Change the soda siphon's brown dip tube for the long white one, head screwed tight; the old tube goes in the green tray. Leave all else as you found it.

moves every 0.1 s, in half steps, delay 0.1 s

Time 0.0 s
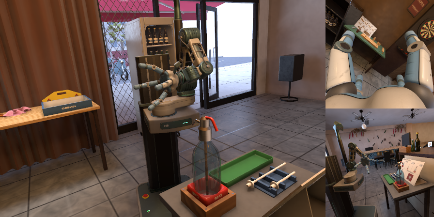C516 R479538472418507443444509582161t500407658i593500658m500593658r407500658e538487547

hold
R500494500
R500480500e499482503
R500466500e500466500
R500462500e500458496
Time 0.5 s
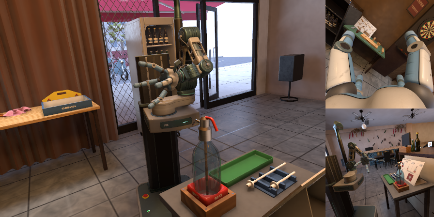C516 R479535472418507443444509582161t500407658i593500658m500593658r407500658e537486548

R498468501e502464495
R498482501e502480495
hold
hold
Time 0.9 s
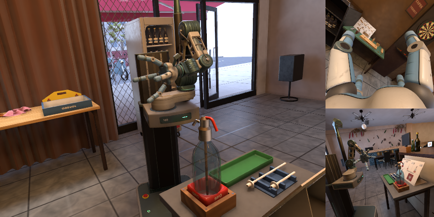C516 R479529472418507443444509582161t500407658i593500658m500593658r407500658e538479547

hold
hold
R508498488509502496500
R517498478519506494500
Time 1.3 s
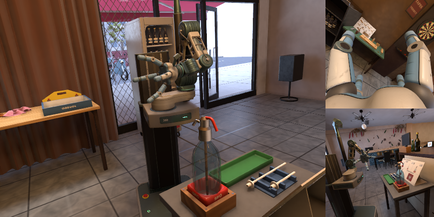C516 R479529472418508444444508583161t500407658i593500658m500593658r407500658e538479547

R522496469527506493500
R526496463533504491500
R527496461534500488500
R527496461536498487500
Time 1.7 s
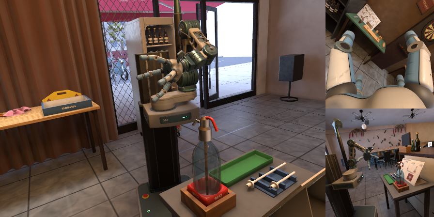C516 R484529465417524450447493585161t500407658i593500658m500593658r407500658e538478547

R527496461536494487500
R527496461536490487500
R526498463534488488500
R526498463532484489500
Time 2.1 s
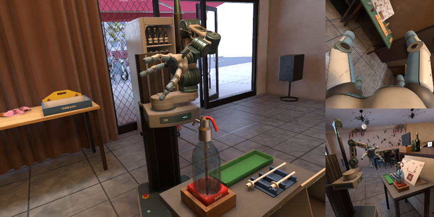C516 R491529457422544455442476578161t500407658i593500658m500593658r407500658e538477545

R523498462532482489500
R524500464530480490500
R524502464529478490500
R523500467529476490500
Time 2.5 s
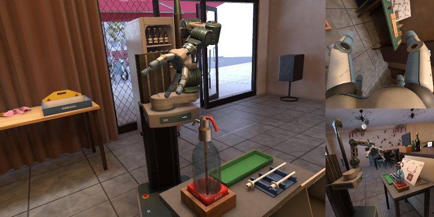C516 R496529449432560458430464562161t500407658i593500658m500593658r407500658e538477540

R523500467527474491500
R521502466524472490500
R521504468522470491500
R521502468523470493500
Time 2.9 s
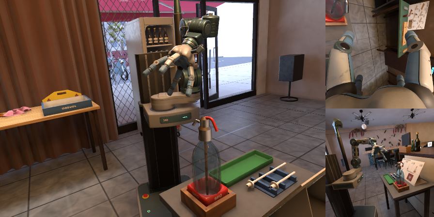C516 R502530442444572459418459539161t500407658i593500658m500593658r407500658e538477535

R521502468521468494500
R521504468519466494500
R520504470517466495500
R521506472516466498500
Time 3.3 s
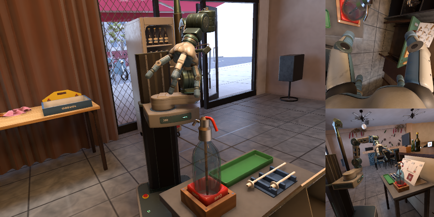C516 R506531436456580459411458515161t500407658i593500658m500593658r407500658e537477530

R520506470516466498500
R518506471514464497500
R518506471512464497500
R519506473513464499500
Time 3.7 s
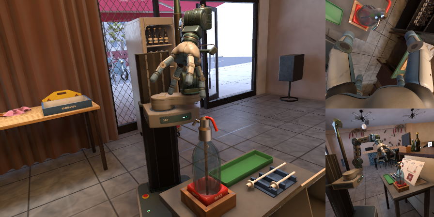C516 R511533429469586459410459482161t500407658i593500658m500593658r407500658e535477526

R521506472511464500500
R518506471509464501500
R517508473509462501500e497506477
R519508473510462503500
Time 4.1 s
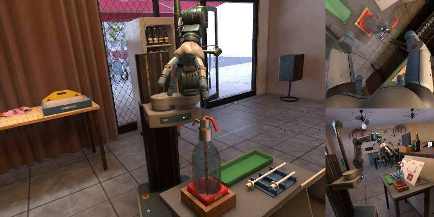C516 R516534424478589459418461459161t500407658i593500658m500593658r407500658e534477521

R520508475508462503500
R518506471506462504500
R516508472506464504500
R517508473506464504500
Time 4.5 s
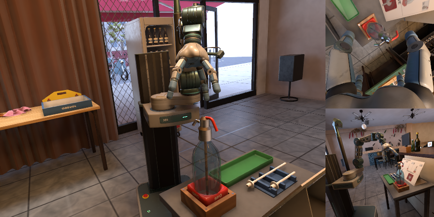C516 R520536418487591460434462435161t500407658i593500658m500593658r407500658e533479515

R518508475504462505500
R518508475504462505500
R519506477504466505500
R514506477502470506500
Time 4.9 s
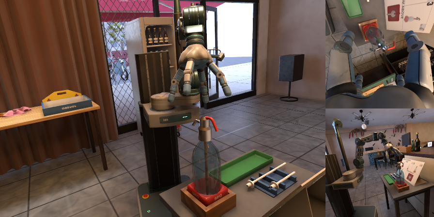C516 R525538412495592462459463416161t500407658i593500658m500593658r407500658e532480510

R512506482502474504500
R508504488502480504500
R504502494501490502500
hold
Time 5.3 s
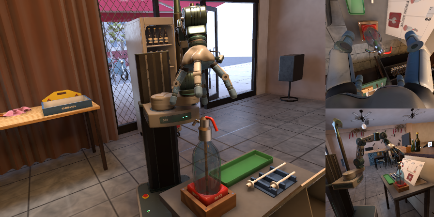C516 R527539408498593462476463410161t500407658i593500658m500593658r407500658e531481505

hold
R500500500500500500500
hold
R499502498502500499500t500506500i494500500m500494500r506500500
R499510492508500499500t500512500i488500500m500488500r512500500
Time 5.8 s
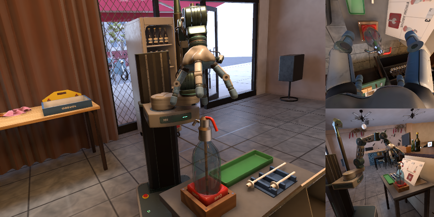C516 R527539408499593463476463410161t500407658i593500658m500593658r407500658e531481505

R498522484517500499500t500511500i489500500m500489500r511500500
R499532477526500500500t500511499i489500499m500489499r511500499
R498538473532500498500t500511500i489500500m500489500r511500500
R497544471533500497500t500511500i489500500m500489500r511500500
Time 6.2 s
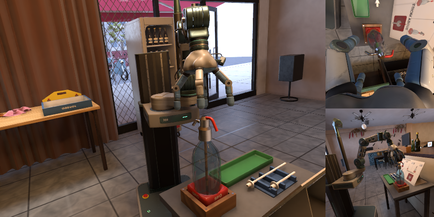C516 R527544405499597477476477406138t500422657i579500658m500579658r421500658e529484495

R495548472532500498500t500512500i488500500m500488500r512500500
R498554479525500498500t500512500i489500500m500489500r511500500
R499560487517500499500t500512500i489500500m500489500r511500500
R500552494t500512500i489500500m500489500r511500500e500526474
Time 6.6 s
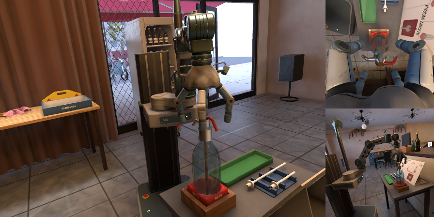C516 R526555401500600498476498403109t500438658i565500658m500565658r435500658e526493476

R499538498502500499500t500512500i489500500m500489500r511500500
R500524500t500512500i488500500m500488500r512500500
R500518500t500512500i488500500m500488500r512500500
Rt500512500i488500500m500488500r512500500
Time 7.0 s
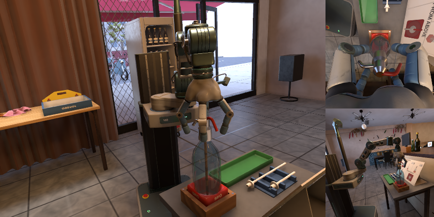C516 R526562400500600500476500403084t500451658i554500658m500554658r446500658e526497472

Rt500506500i487500500m500487500r513500500
Rt500504500i494500500m500494500r506500500
Rt500501500
Rt500506499i494500498m500494498r506500498
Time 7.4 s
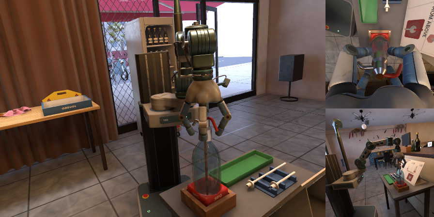C516 R526563400500600500476500403059t500462658i540500658m500540658r460500658e526497472

R500502500t500506500i494500500m500494500r506500500
Ri495500500m500495500r505500500
R498502501t500504500i496500500m500496500r504500500
Rt500505500i495500500m500495500r505500500
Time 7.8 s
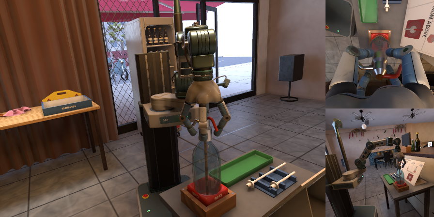C516 R526564400500600500476500403048t500468658i535500657m500535657r465500657e526497472

Rt500505500i495500500m500495500r505500500
Rt500505500i495500500m500495500r505500500
Rt500499500i495500500m500495500r505500500
Ri501500500m500499500r505500500
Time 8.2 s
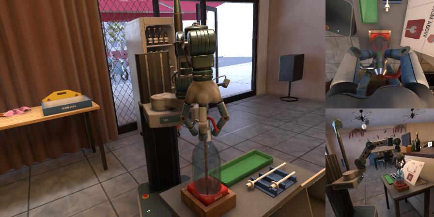C516 R526564400500600500476500403040t500472658i531500658m500530657r470500657e526497473

Rt500504499i496500499m500497499r503500499
Rt500513495i483500493m500484493r515500493
R500500500500498500500t500519492i474500488m500475488r523500488
R500500500500480500500
R502498499500458500500t500516493
R501498497500436500500
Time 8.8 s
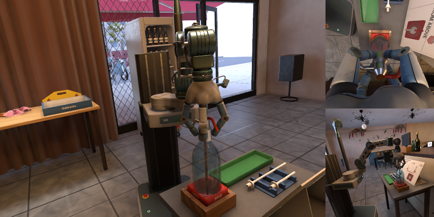C516 R526564400500600500481500402036t500473657i529500657m500528657r474500657e526496473

R502498499500420500500t500517493i474500488m500475488r523500489
R500498500500412500500t500519491i471500485m500472485r526500486
R500498500500410500500t500521490i469500483m500469483r529500484
R502498499500410500500t500522489i467500482m500468482r530500483
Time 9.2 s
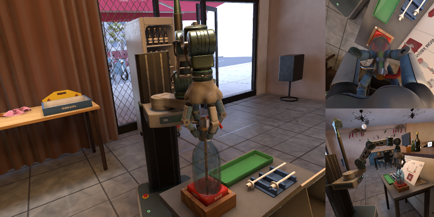C516 R526564400500600500535500406036t500473657i529500657m500528657r474500657e525495472

R503496501500412500500e503500501
R503496501500424500500
R501496502498440501500
R498496501498466501500
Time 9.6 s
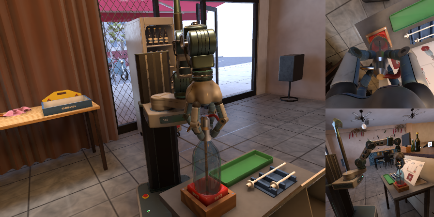C516 R527564400501600500584500445035t500474657i529500657m500528657r474500657e524495472

R498496501500488500500
hold
hold
R501496502t500502497i490500495m500490495r507500495
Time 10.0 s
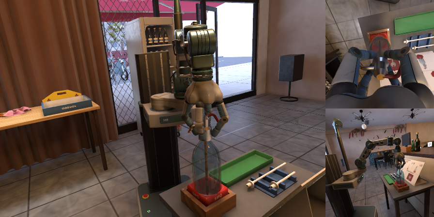C516 R526564400500600500591500459035t500474657i529500657m500528657r474500657e524494472

Rt500483503i512500503m500511502r491500501
Rt500477505i513500503m500513503r487500503
Rt500477504i513500503m500513503r487500503
Rt500476501i513500502m500513502r487500502
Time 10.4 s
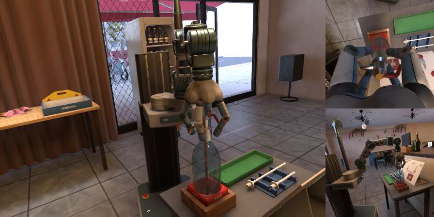C516 R526563400500600500591500459056t500459660i536500659m500534658r468500657e524494472

Rt500476500i514500502m500513502r487500502
Rt500476498i514500501m500514501r487500501
Rt500479497i514500501m500514501r486500501
Rt500483497i514500500m500514500r486500500
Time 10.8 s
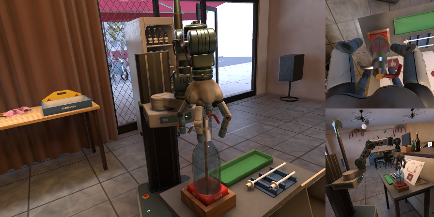C516 R526563400500600500591500459102t500429661i552500662m500550661r452500660e524494472

Rt500488498i514500499m500514499r486500500
Rt500494499i514500499m500514499r486500499
Ri514500498m500514498r486500498
R496498500i514500497m500513498r487500498
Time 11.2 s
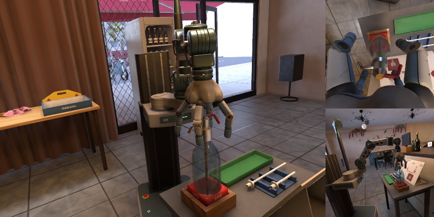C516 R526563400500600500591500459137t500411658i568500661m500567661r435500660e524494472

R474490500492500501500i512500497m500511498r490500499
R448480495484500502500i509500498m500508499
R430468483477500501500i506500499m500506499r495500500
R425464466472500501500i504500500m500505500r495500500
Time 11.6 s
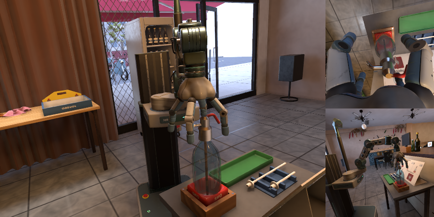C516 R519560399500600492591497459152t500411658i584500658m500581659r422500659e523492475

R436464450470500501500i504500500m500505500r495500500
R456466445470500501500i504500500m500505500r495500500
R476476447477500501500m500504499r495500499
R488486455486502502500r495500499
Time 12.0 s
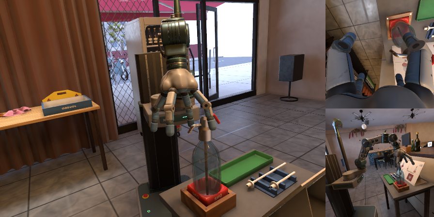C516 R507553388499596471591489461158t500411658i589500658m500588658r415500659e517489478

R496496465493504499500r496500499
R498500473497506497500
R498502473498512496500
R503502466500516496500
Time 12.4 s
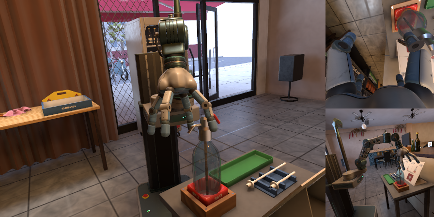C516 R506552381499594467590486458160t500411658i590500658m500589658r411500658e515491474

R517502463500518494500i500500499
R529504466501520493500i501500498
R545504484501524491500i501500498
R554504506501526491500i499500500
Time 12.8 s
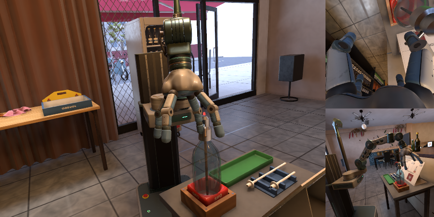C516 R510553374499595469582483445160t500411658i591500657m500589658r411500658e515496467

R556504536501526491500i498500501
R541504559501526493500i497500502
R518502577503526492500i498500502e529468570
R497504588503526492500
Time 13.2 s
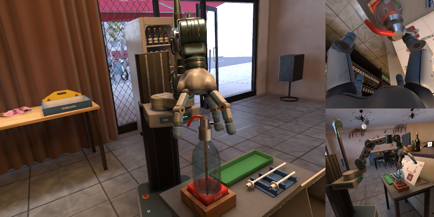C516 R520554382499595469569478430160t500411658i586500658m500589658r411500658e522493473

R470504586503526492500i503500500
R445504577503526492500i507500498
R425506554505524491500i510500496
R418506531505524491500i506500497
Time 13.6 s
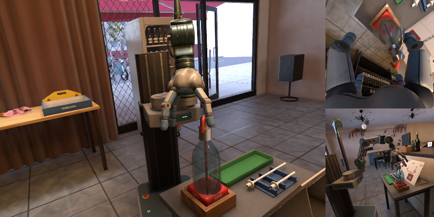C516 R513555399499596471552475418160t500411658i590500658m500589658r411500658e523485489

R419506503506526493500i504500497
R427504480506526493500
R449504460504526494500i497500500
R471506449503526492500
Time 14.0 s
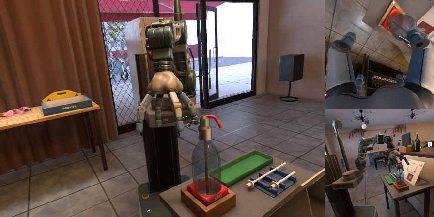C516 R498556400499597474536476410160t500411658i597500654m500589658r411500658e516485487

R502506447503526492500
R526504453501526493500i498500501
R551504471502526495500
R568502492502526495500
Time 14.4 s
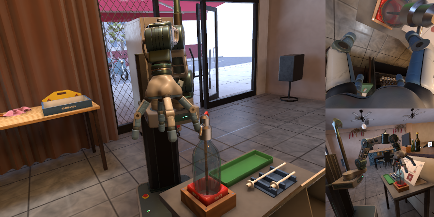C516 R498557389499597477514477404160t500411658i593500655m500589658r411500658e512490476

R573502520502528495500
R569504547504526494500
R553502571504526494500
R533502586504526494500e533474575
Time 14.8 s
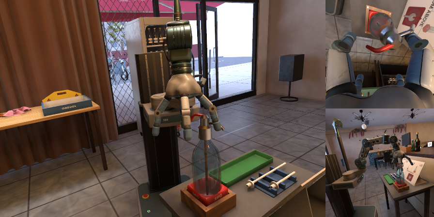C516 R511558393499598479496479402160t500411658i592500656m500589658r411500658e519489478

R507502592504526494500
R483502591504526494500
R458502576505526496500
R442502554505526496500
